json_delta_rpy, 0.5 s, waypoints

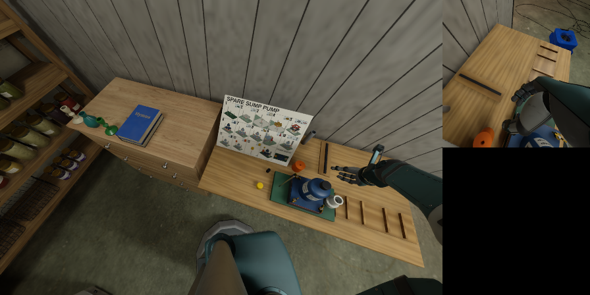R 484 384 1011, -27 55 -79, 70 -45 -55, 42, tips 15 18 124, 24 75 125, 6 75 125. Base. Head 83 62. Camera -52 237 1635, 6 47 -88, 99 -12 0

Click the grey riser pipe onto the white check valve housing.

{"arm": {"position": {"x": 5.3, "y": 81.9, "z": 0.2}, "rotation": {"roll": -4.7, "pitch": -12.0, "yaw": 32.0}, "thumb": {"thumb_x": -0.2, "thumb_y": 0.9, "thumb_z": 0.2}, "index": {"index_x": -0.1, "index_y": 0.3, "index_z": 0.0}, "middle": {"middle_x": 0.0, "middle_y": -0.6, "middle_z": 0.3}}}
